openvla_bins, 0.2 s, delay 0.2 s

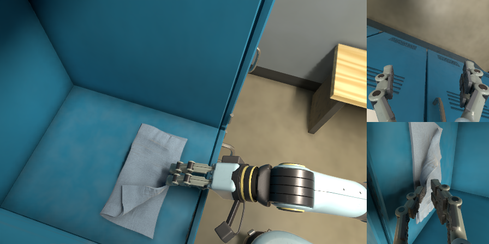R -17 114 599, -85 2 52, -46 -51 -73, 12. L 27 656 516, -3 46 89, 4 89 -46, 104. Camera 1636, 3 -46 -89

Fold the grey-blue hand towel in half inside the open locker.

124 121 121 137 135 103 30 128 128 128 128 128 128 255
